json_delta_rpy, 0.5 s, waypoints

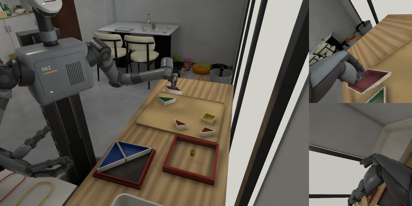R 551 -194 373, 4 98 17, 92 3 -39, 96, tips 17 -13 122, 29 106 123, 6 107 125, -18 107 121. L 186 674 102, 1 -4 -100, 44 -90 4, 0, tips 17 -41 123, 24 -54 124, 6 -54 124, -13 -42 57. Base. Camera 1044 -256 766, -64 56 -54, 67 74 -2

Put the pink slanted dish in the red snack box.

{"right": {"position": {"x": 0.4, "y": -0.6, "z": -0.4}, "thumb": {"thumb_x": 0.0, "thumb_y": 0.1, "thumb_z": 0.0}}, "left": {"position": {"x": 133.5, "y": -93.1, "z": 25.4}, "rotation": {"roll": -0.1, "pitch": -0.5, "yaw": -22.8}, "thumb": {"thumb_x": 6.2, "thumb_y": -36.1, "thumb_z": -21.1}, "index": {"index_x": -2.0, "index_y": 20.3, "index_z": -10.1}, "middle": {"middle_x": 0.0, "middle_y": 17.3, "middle_z": -10.5}, "ring": {"ring_x": 0.2, "ring_y": 0.6, "ring_z": 0.3}}}
